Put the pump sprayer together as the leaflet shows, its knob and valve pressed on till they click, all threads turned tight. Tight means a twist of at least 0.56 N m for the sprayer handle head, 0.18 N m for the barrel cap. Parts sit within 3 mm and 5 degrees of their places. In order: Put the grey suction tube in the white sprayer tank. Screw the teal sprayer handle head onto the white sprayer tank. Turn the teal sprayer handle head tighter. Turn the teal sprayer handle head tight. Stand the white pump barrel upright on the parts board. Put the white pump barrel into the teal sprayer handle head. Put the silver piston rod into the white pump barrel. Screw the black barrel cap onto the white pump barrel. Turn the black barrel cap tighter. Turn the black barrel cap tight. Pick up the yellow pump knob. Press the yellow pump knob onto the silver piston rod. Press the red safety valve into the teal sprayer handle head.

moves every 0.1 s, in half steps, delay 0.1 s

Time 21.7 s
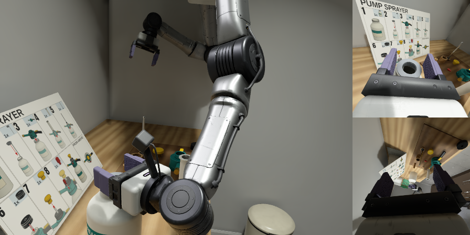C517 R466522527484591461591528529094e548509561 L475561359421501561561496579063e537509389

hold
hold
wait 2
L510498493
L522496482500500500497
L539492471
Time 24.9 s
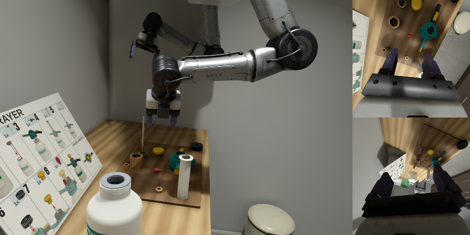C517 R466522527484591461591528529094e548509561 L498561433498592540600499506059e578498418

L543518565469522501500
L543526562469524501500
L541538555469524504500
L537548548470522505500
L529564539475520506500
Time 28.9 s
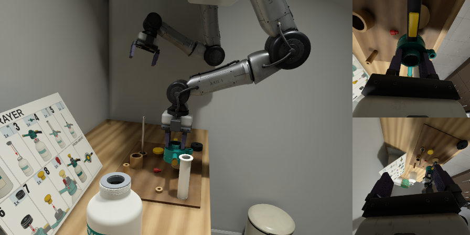C517 R466522527484591461591528529094e548509561 L506580435501600501600500490041e578498423

L465452409499480501500
L466452408499482499500
L465454409499482499500
L465454406500480500500
L466456408500480500500e476510455
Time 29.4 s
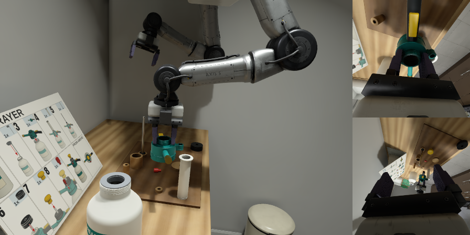C517 R466522527484591461591528529094e548509561 L497567410500600500600500508041e575500413

L465456406500480500500
L465458406500480500500
L463462405500480500500
L463468402499482499500
L462474401499482499500e453510448
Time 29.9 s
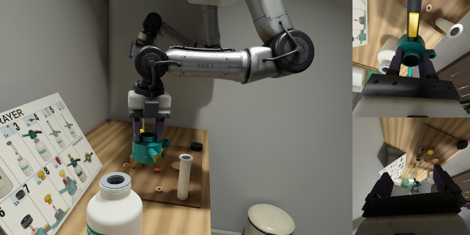C517 R466522527484591461591528529094e548509561 L488557388500600501597499525041e568503403

L463480402500480500500e452508449
L466488408500480500500e452506455
L469492419499484501500
L477496440497490500500
L486498462499494499500
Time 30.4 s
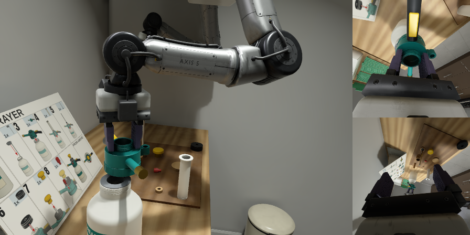C517 R466522527484591461591528529094e548509561 L478552361500600501591500542041e553505390

L494500483500496500500
hold
hold
hold
L504510498
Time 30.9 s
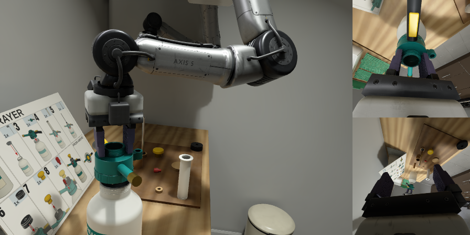C517 R466522527484591461591528529094e548509561 L477552358500600500590499544041e552505389

L507520498
L506526500
L501524501
L500520500
L503524503
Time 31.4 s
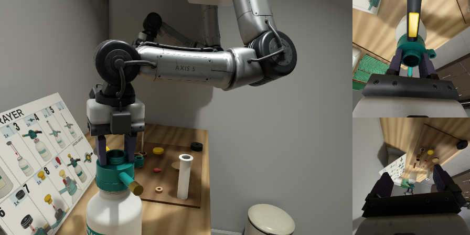C517 R466522527484591461591528529094e548509561 L477556357499600500590501544041e552505390

L506524505
hold
hold
hold
L506514505
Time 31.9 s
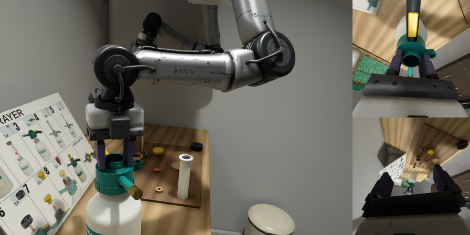C517 R466522527484591461591528529094e548509561 L477558357500600500590499544041e552506390

L507520507500506500500
L509522508500534500500
L509522508500566500500
L507522507501590499500
L507522507501600499500
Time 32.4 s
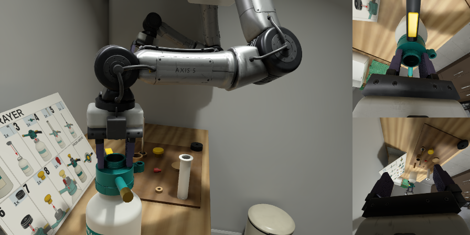C517 R466522526484590460591529529094e548509561 L477558357500600500599500513041e554501382

L509522508501604499500e510452425
L509522508501604499500
L509520508501606499500
L509520508500604497500
L509520508500604497500
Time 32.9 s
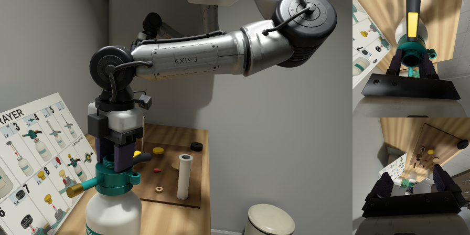C517 R466522526484590460591528529094e548509561 L477558357499600500567501426041e555487362

L509520508500604497500
L509520508500604497500
L509520508499604499500
L510520510499606499500
L510520510500606497500
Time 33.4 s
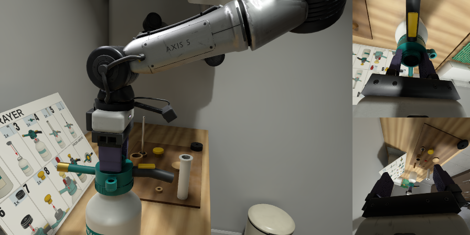C517 R466522526484590460591528529094e548509561 L477558357499600500478500402041e548473346

L509520508500604497500
L512520508500604497500
L512520508501604499500
L512520508501604499500e471482484
L510520510499604499500
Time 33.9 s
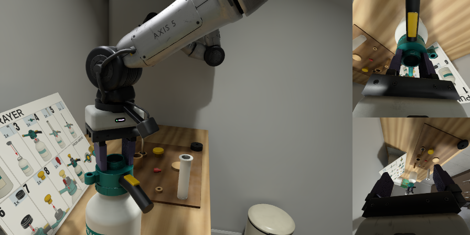C517 R466522526484590460591529529094e548509561 L477558357500600500411500454041e539463339

L512520508500604500500
L510520507501604499500
L510520507501604499500
L510520507501596499500
L510518507500582500500
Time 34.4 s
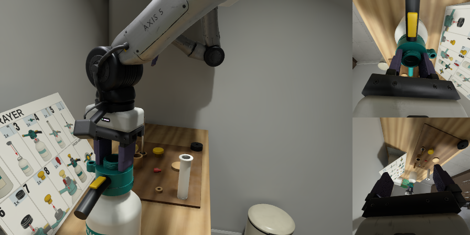C517 R466522526484590460591529529094e548509561 L477559357500600500416500554041e530455334

L509510505500550500500
L506502503500518497510
L504500501500504497500
hold
hold
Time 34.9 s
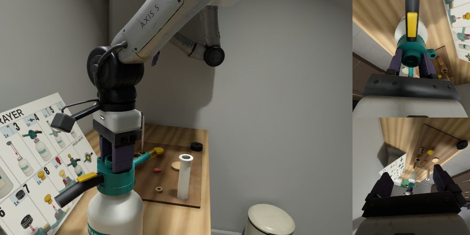C517 R466522527484591461591528529094e548509561 L478559358501600500436500577049e529453333

L500500500500494500500
L500500500500466500500
L500500500500432500500e516512507
L500500500500408500500
L501502501500398500500
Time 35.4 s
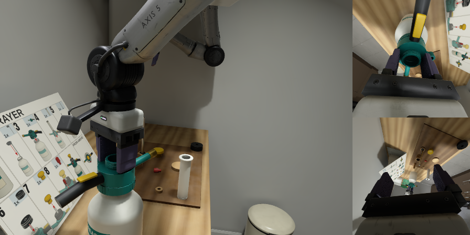C517 R466522527484591461591528529094e548509561 L478558358501600500414500551051e531455334

L500502500499396499500
L500500500499394499500e530526515
L500500500500394500500
L500502500500394500500
L499500499499394499500
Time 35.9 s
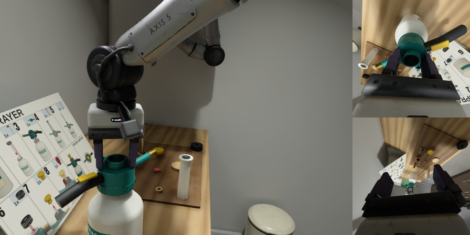C517 R466522527484591461591528529094e548509561 L478558358501600501410501457051e539462338

L500500500499394499500e539544531
L501500501500394500500
L501502501500394500500
L499502499499396499500
L497502500499396499500
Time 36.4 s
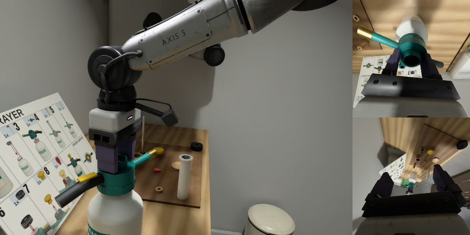C517 R466522527484591461591528529094e548509561 L478558358501600501486501401051e549473347

L499500501497394500500
L500500500497394500500
L500502500500394500500
L500502500500394500500
L500500500499394499500
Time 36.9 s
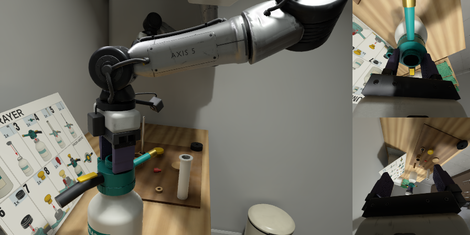C517 R466522527484591461591528529094e548509561 L478558358501600501575500434051e555488363

L499500501499396499500
L499500501499396501500
L500502500499396501500
L500502500499402499500
L500500500499416499500
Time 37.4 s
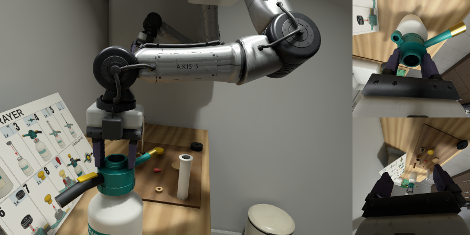C517 R466522527484591461591528529094e548509561 L478559358500600501597500524051e554501383

L500500500499450499500
hold
L499500499500498500500
L500500500500500500479
L500500500
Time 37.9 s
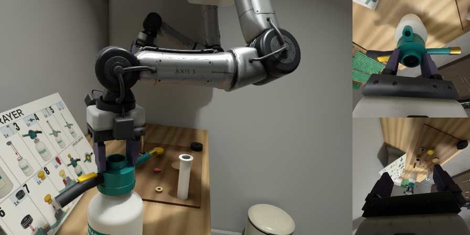C517 R466522527484591461591528529094e548509561 L478558358501600500585499553051e553504388

hold
hold
hold
hold
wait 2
L503510503
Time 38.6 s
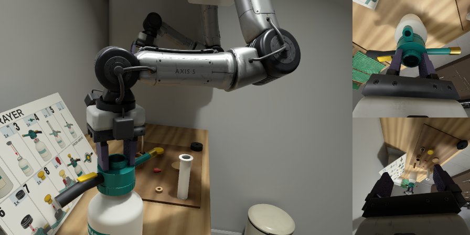C517 R466522527484591461591528529094e548509561 L478559358501600500585499553040e553504388

L504520504500506500500
L504522504500536500500
L504522504501570501500
L504522504501592501500
L503522506501602501500
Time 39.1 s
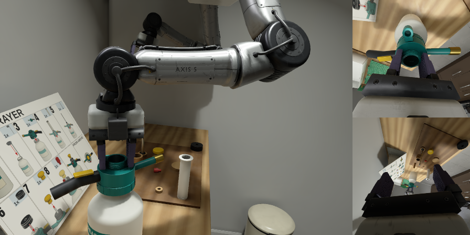C517 R466522527484591460591528529094e548509561 L478559358501600500598499521040e554501382

L503522506501608501500
L504522504501608501500e499448425
L506522505501608501500
L506522505500608500500
L506522505501606499500
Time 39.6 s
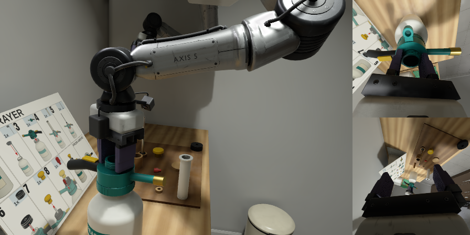C517 R466522526484590460591528529094e548509561 L478559358500600500572500430040e555487363

L504522504501608499500
L506522505500608500500
L506522505500608500500
L506522505500608500500
L506522505500608500500
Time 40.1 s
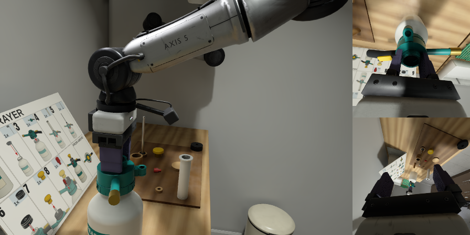C517 R466522526484590460591528529094e548509561 L478559358500600501471501404040e546470344

L506522505499606499500
L504522504499606499500
L504522504500608500500
L506522505500608500500e471488490
L506522505500608500500e476494494
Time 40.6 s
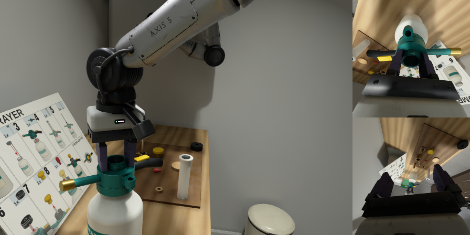C517 R466522526484591460591528529094e548509561 L478559358501600501404501472040e535460336

L506522505500608500500e477494495
L506522505500608500500e479496496
L506522505500606500500e482502499
L506522505501598501500
L504520504501584501500
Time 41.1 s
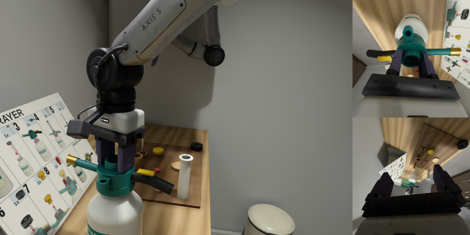C517 R466522526484591460591528529094e548509561 L478559358501600500423500563040e529454334

L502510504500552500500
L500502503501520501511
L500500500
L500500500
L500500500500500500500
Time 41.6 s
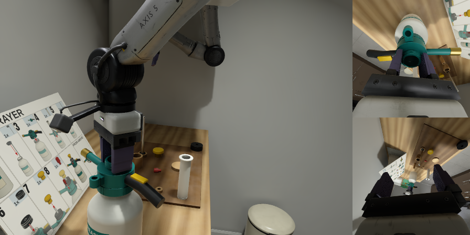C517 R466522527484591461591528529094e548509561 L478559358501600500439500579040e528453333

hold
hold
hold
hold
L500500500500494500500
L500500500500464500500
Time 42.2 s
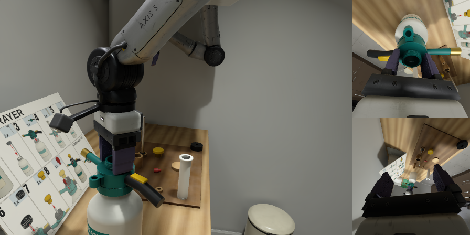C517 R466522527484591461591528529094e548509561 L478559358500600500439500579051e528453333

L500500500500432500500
L500502500500410500500
L500502500500400500500
L500502500499396499500e524520509
L500500500499394499500
